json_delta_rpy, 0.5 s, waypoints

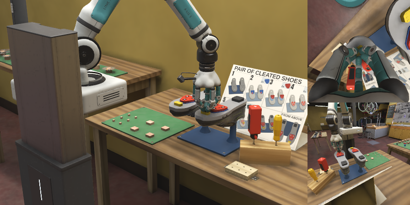R 442 -245 210, 0 0 -100, 100 -9 0, 12, tips 0 -14 146, 13 -5 146, 8 11 146, -9 12 146, -13 -5 146. Base. Camera -800 -1197 809, 66 66 -35, 70 -71 -2

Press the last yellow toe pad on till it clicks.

{"arm": {"position": {"x": -1.6, "y": 1.3, "z": -17.8}, "grip": 0.08, "thumb": {"thumb_x": 0.0, "thumb_y": 0.2, "thumb_z": -0.1}, "index": {"index_x": 0.1, "index_y": -0.3, "index_z": 0.9}, "middle": {"middle_x": 1.2, "middle_y": 0.8, "middle_z": 0.4}, "ring": {"ring_x": 0.6, "ring_y": -0.2, "ring_z": 0.9}, "little": {"little_x": 0.0, "little_y": -0.3, "little_z": 0.9}}}
